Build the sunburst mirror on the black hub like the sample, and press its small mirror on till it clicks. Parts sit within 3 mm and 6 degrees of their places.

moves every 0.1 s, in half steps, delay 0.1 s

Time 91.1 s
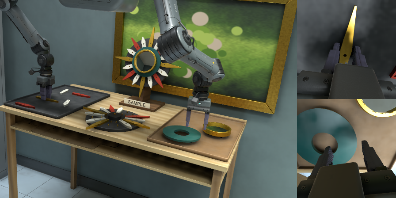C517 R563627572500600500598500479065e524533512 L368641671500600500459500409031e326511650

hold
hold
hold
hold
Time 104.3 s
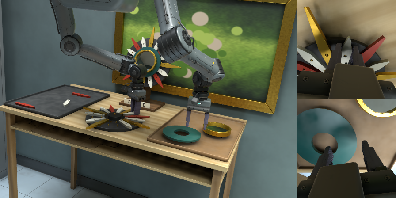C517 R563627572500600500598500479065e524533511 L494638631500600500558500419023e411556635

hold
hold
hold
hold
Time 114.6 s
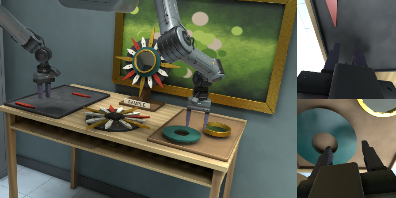C517 R563627572500600500598500479065e524533511 L375627633500600500560500580031e321507603

L457506507502486501500e476466557
L457506507502486501500e468458608
L450510513500486500500e478464599
L448516507500484500500e492480559
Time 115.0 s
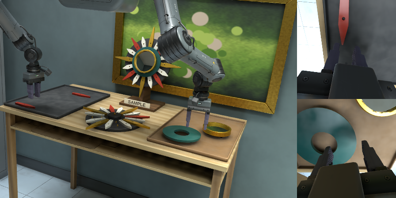C517 R563627572500600500598500479065e524533511 L364628635500600500550500586031e316499615

L458518503499486502500e496490526
L474514501500492500500
L487508501
hold
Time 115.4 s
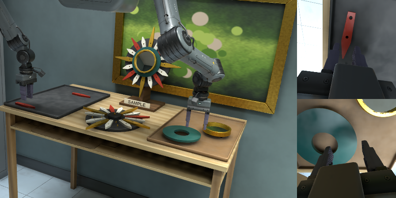C517 R563627572500600500598500479065e524533511 L354632637500600500540500591031e315496623

hold
L500502500
L500516500
L502532501
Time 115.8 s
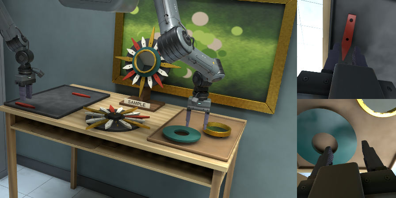C517 R563627572500600500598500479065e524533511 L353632637500600500540500591031e315496622

L504538501
L502534501
L499524502
L498514499500500500485
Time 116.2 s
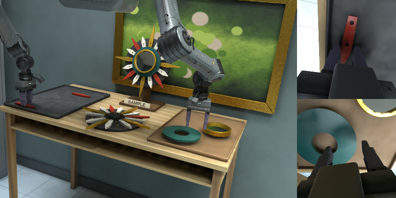C517 R563627572500600500598500479065e524533511 L354640637500600500540500591031e318504618

hold
hold
L499500502
L499496502
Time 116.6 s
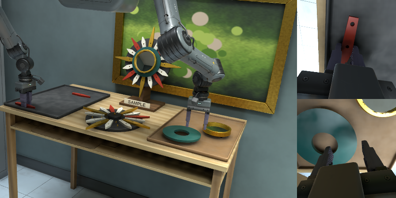C517 R563627572500600500598500479065e524533511 L354641637500600500540500591024e318505618

L500482500
L502464501
L511456498500510500490
L524456492500520500500e489466532
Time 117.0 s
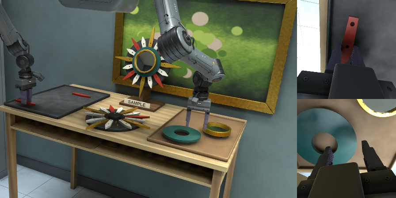C517 R563627572500600500598500479065e524533511 L354636637500600500541500591023e317502619

L543462484500534500500
L557470480500546500500
L572480475500558500500e507516533
L581488474500566500500e511530539
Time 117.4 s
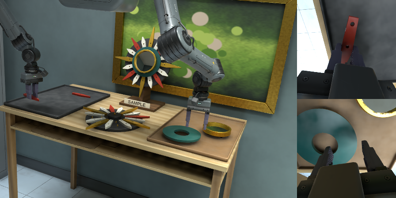C517 R563627572500600500598500479065e524533512 L364628633500600500566500575023e315497625

L583494475500568500500e516544513
L583498470498568499500
L585500469498568499500
L586502472500570500500
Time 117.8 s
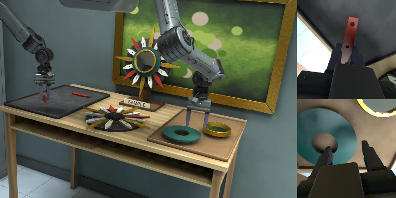C517 R563627572500600500598500479065e524533511 L380627628500600500592500538023e319506628

L586500473500570500500
L584500473500568500500
L584500473500568500500
L584500473500570500500
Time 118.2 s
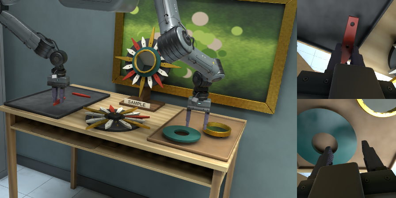C517 R563627572500600500598500479065e524533512 L401627621500600500598500480023e326519623

L584500473500570500500
L584500473500570500500
L584500471498570499500
L583502470498568499500
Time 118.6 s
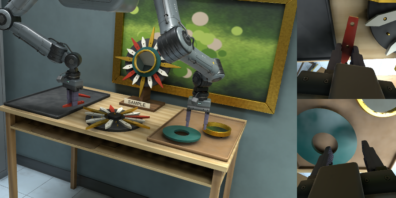C517 R563627572500600500598500479065e524533512 L418627615500600500579500438023e337533629

L576506472500562500500
L567512477500554500500
L552520482500544500500
L539526483498534499500
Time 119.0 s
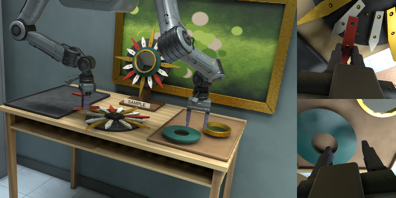C517 R563627572500600500598500479065e524533511 L436629609500600500538500407023e353545635

L525522491498522499500
L513516494500510500500
L504512500500504500500
L502510501
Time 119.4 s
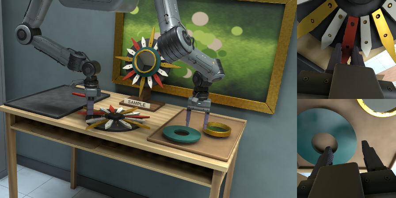C517 R563627572500600500598500479065e524533511 L441633607500600500524500403023e359549634

hold
L500502500
hold
hold
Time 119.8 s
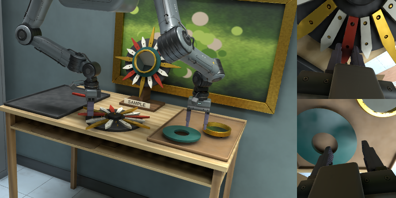C517 R563627572500600500598500479065e524533511 L441635607500600500523500403023e360549633

L499504497
L497508497
L498512499
L500514500
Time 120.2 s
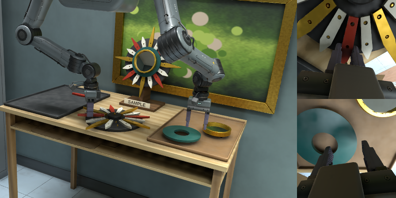C517 R563627572500600500598500479065e524533512 L441636607500600500523500403023e360549633

L500512500
L500510500500502500510
L500506500500502500508
hold
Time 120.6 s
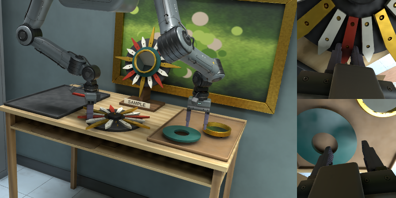C517 R563627572500600500598500479065e524533512 L441639607500600500523500403023e361549633

hold
L500498500
L499482502
L499466504
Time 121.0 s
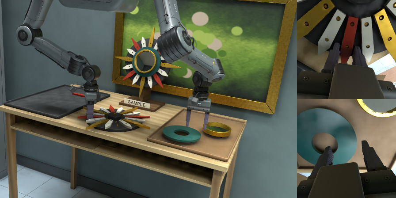C517 R563627572500600500598500479065e524533511 L441638607500600500523500403031e361549633

L493462517500502500500
L489464532500506500500
L484472556500512500500
L478478577500516500500
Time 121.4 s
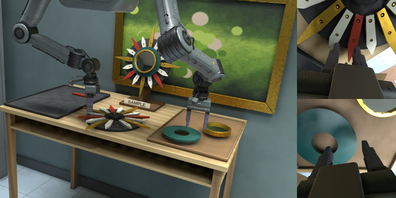C517 R563627572500600500598500479065e524533512 L439631610500600500521500402031e356547633

L471486596500518500500
L468492608502520501500
L467496616502522501500
L467498622502522501500
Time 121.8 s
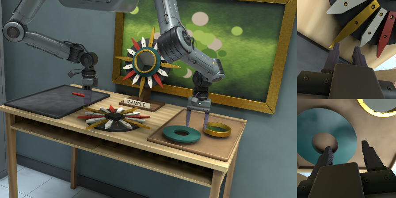C517 R563627572500600500598500479065e524533512 L433627633500600500504500400031e350544619

L461500620502522501500
L461500620502522501500e566532485
L462500618500522500500e572536513
L466500620500522500500
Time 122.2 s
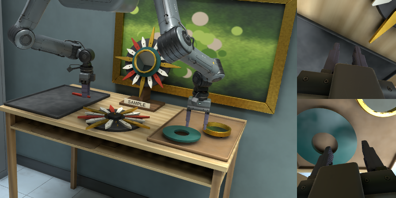C517 R563627572500600500598500479065e524533511 L425627659500600500487500401031e361549609

L464498619501522503500
L465498617501522503500
L467504607500520500500
L472508594500518500500
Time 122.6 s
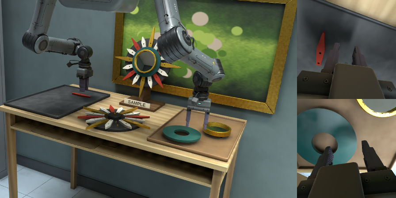C517 R563627572500600500598500479065e524533511 L418627685500600500471500404031e372555622

L476514577502514501500
L483518560502510501500
L488516536500506500500
L492510520500504500500
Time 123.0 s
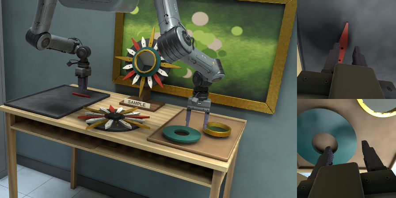C517 R563627572500600500598500479065e524533511 L413631701500600500461500408031e370553637

L497506507
hold
L500500500
hold
L500502500
L500516500
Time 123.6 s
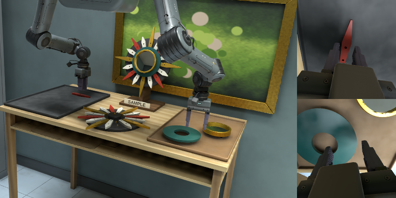C517 R563627572500600500598500479065e524533511 L412632702500600500460500408031e370552640

L498532499500502500500
L498536499
L500534500
L502526501
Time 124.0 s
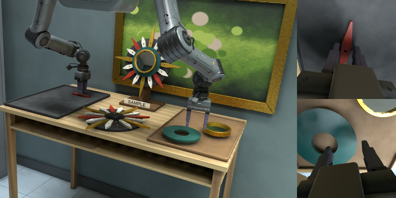C517 R563627572500600500598500479065e524533511 L412637702500600500459500409031e368551641

L500516500500500500485
hold
hold
L500500500
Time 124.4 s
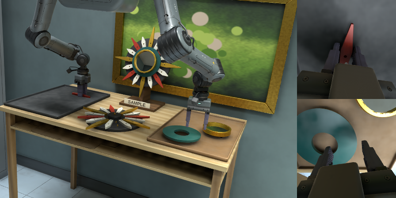C517 R563627572500600500598500479065e524533511 L412641702500600500459500409030e368551642

hold
hold
L500498500
L500484500500500500490
L501466498
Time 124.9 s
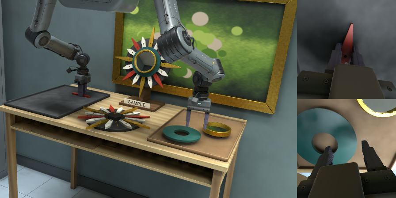C517 R563627572500600500598500479065e524533511 L412641702500600500459500409023e368551642

L508456486500502500500
L515456472500506500500e513510473
L528462451500512500500e517512462
L540470432499516502500
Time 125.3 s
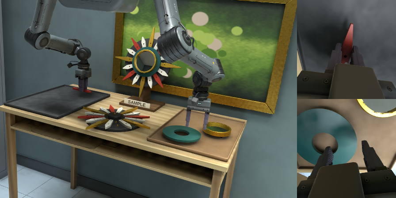C517 R563627572500600500598500479065e524533511 L414632699500600500457500410023e369552638

L548480416499518502500
L554488405500520500500
L557494398498522499500
L557500398498524499500
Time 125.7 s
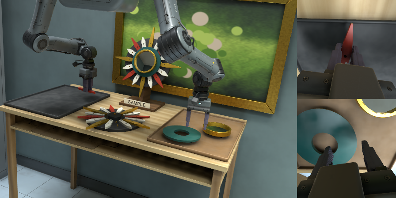C517 R563627572500600500598500479065e524533512 L424627682499600501445500416023e371554627

L558502400500524500500
L555500399500522500500
L555500397499522497500
L557500398498524499500
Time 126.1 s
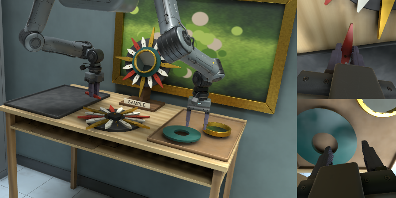C517 R563627572500600500598500479065e524533512 L438627656499600500430500429023e368553621

L556500400500524500500
L559500399501522498500
L556502400498522499500
L557502398498522499500
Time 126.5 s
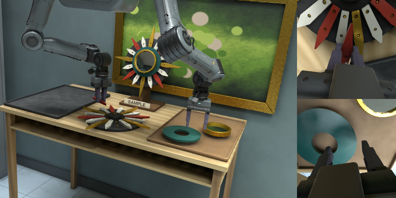C517 R563627572500600500598500479065e524533512 L449627636500600501420500440023e367553626

L560500397500524500500
L556500400500524500500
L557498398498522499500
L557500398498522499500
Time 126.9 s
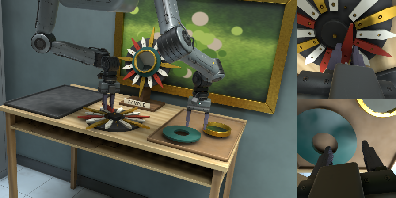C517 R563627572500600500598500479065e524533511 L463627611500600501409500457023e379556630

L552506406500522500500
L545512419500520500500
L536520435498514499500
L529524449498510499500
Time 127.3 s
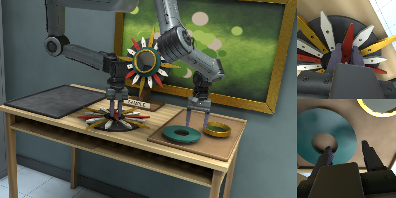C517 R563627572500600500598500479065e524533511 L473629591500600501404500472023e395558629

L519522469498508499500
L511516483
L504512491500502500500
L499510497
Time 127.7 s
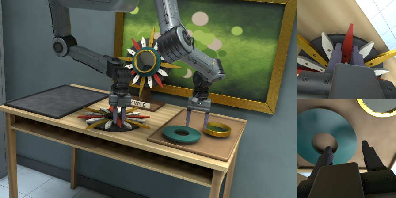C517 R563627572500600500598500479065e524533511 L477634585500600500403500476023e404558628

L500506500
hold
hold
R500516500 L500504500
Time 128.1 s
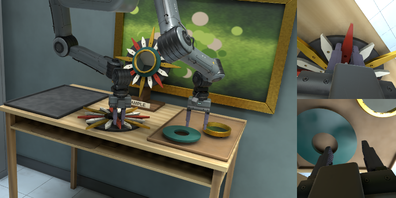C517 R563627572500600500598500479065e524533511 L477635585500600500403500477023e405558629

R502534501 L500508500500502500500
R500540500500502500500 L500512500
R500534500 L500514500
R500524500 L498514499
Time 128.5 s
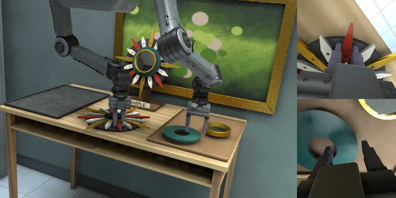C517 R563634572500600500598500478065e524534513 L477637585500600500403500478023e406558629

R502514501500500500478 L500512500500500500510
L502506501500500500508
hold
hold
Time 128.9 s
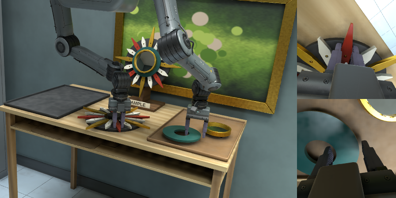C517 R563637572500600500597500478064e524535514 L477639585500600500403500478023e407557630

hold
hold
R500498500 L500496500
R500484500 L500482500
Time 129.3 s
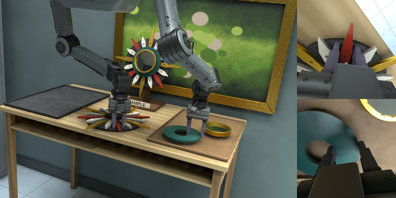C517 R563637572500600500597500478052e524535514 L477639585500600500403500478031e407557630

R500470500 L497466501500500500540
R500478500 L491462507500492500540
R497490501 L480464518500482500540
R484486507 L465454534500472500540
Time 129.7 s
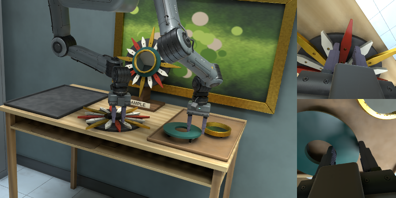C517 R563632572500600500598500478052e524534513 L476632586500600500404500473031e403558628

R466476515 L454440546500462500540
R441474524500502500500 L440432554500450500540
R420480533500504500500 L431428557500444500537
R403486544500506500500 L424430552502442501500
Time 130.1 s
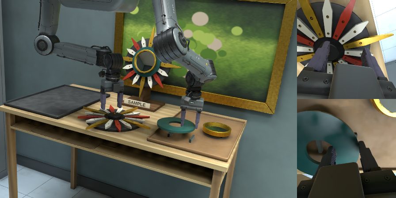C517 R556628575500600500597500477052e520534512 L467620595500600499414500449071e385557624

R393492548501506503500 L422436547502440501500
R390496551502506501500 L418446539499440502500
R387500552500504500500 L416454529499442502500
R387500552500504500500 L413462520502442501500
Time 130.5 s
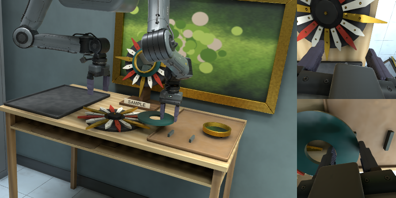C517 R534626586500600500596500473052e511535512 L450606605500600499445499417094e362551619

R389498553502506501500 L414470518502442501500
R387498552502506501500 L418478511500446500500
R387500548501504503500 L424486502500454500500
R395504543501504503500 L439492502500462500500
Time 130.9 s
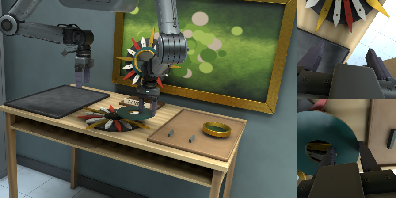C517 R506626599501600500595499469052e522537515 L429599609500600500489500401094e343539627

R407506541501504503500 L454496501500470500500
R426510531499504502500 L468500498499482502500
R441512524 L482502497499490502500
R463510513
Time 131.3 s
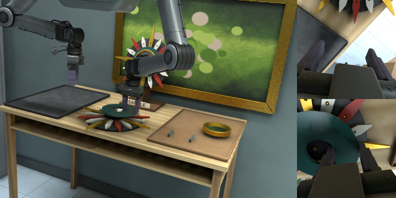C517 R488628607500600500594500465052e531545531 L419598609500600500508500400094e336531638

R480508507 L500500500
R492508503
R496508500
R498506499
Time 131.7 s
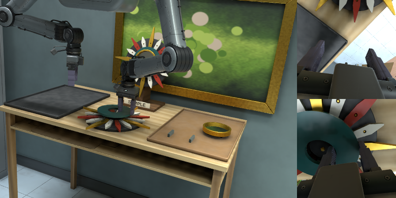C517 R484630609500600500594500465052e530548535 L419598609499600500509500400094e336530638

R500502500
hold
hold
R500506500
R499512502
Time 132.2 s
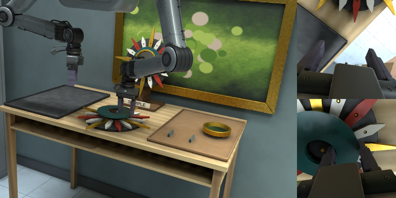C517 R484631609500600500594500466052e530548536 L419598609499600500509500400094e336530638

R499514502
R499512502
R500508500
R500506500500500500513
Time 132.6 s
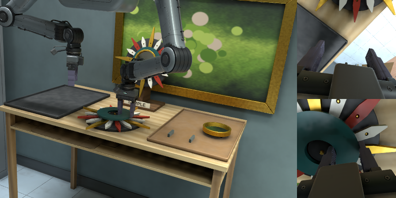C517 R484633609500600500594500466052e529549536 L419598609499600500509500400094e336530638

hold
hold
hold
hold
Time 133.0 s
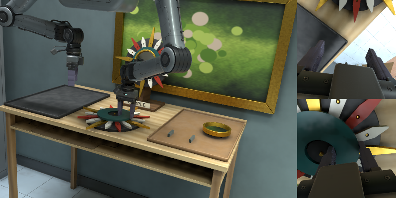C517 R484634609500600500594500466058e529549537 L419598609499600500509500400094e336530638

hold
R500498500
R500484500
R503470499500500500460
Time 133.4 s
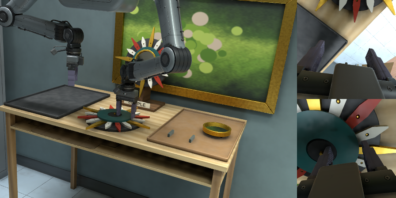C517 R484634609500600500594500466065e529549536 L419598609499600500509500400094e336530638

R517470496500500500460
R534476494500500500460
R559482493
R579486490500498500500
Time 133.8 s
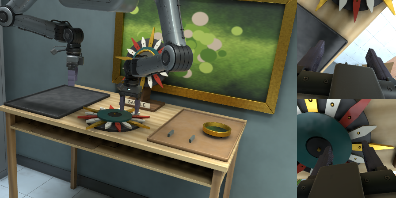C517 R489628608500600500594500466058e529547532 L419598609499600500509500400094e336530638

R599492487500496500471
R613496486501496498500e416482456
R622498485501496498500e404494482
R624498484501496498500
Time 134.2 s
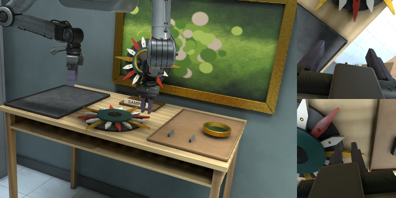C517 R511626605499600500595501468022e514542520 L419598609499600500509500400094e336530638

R623500482
R623500482499498497500
R624500484499496497500
R624498486498496499500
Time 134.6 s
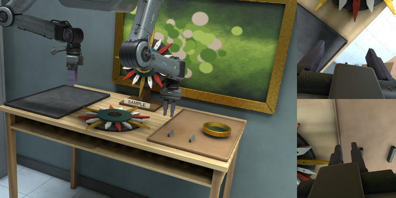C517 R538626600500600500596500471022e492546529 L419598609499600500509500400094e336530638

R622498485500496500500
R621498487501496498500
R624498486499496497500
R625498487
